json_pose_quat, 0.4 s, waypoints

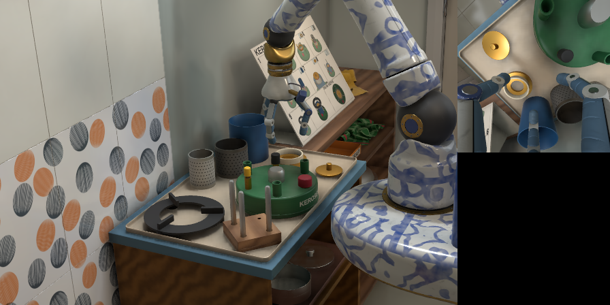R 469 -209 921, 0 0 -100, 88 48 0, 84, tips 0 -51 147, 43 25 147, -43 25 147. Base. Camera -292 1380 1610, 46 -80 -39, -88 -48 -6
{"arm": {"position": [0.469, -0.209, 0.921], "rotation": [0.000, 0.512, 0.859, 0.001], "gripper": 0.084, "thumb": [0.000, -0.051, 0.147], "index": [0.043, 0.025, 0.147], "middle": [-0.043, 0.025, 0.147]}, "base": [0.000, 0.000, 0.000]}

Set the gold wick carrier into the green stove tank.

{"arm": {"position": [0.482, -0.266, 0.894], "rotation": [0.004, 0.560, 0.828, 0.000], "gripper": 0.096, "thumb": [0.000, -0.056, 0.147], "index": [0.049, 0.028, 0.147], "middle": [-0.049, 0.028, 0.147]}}
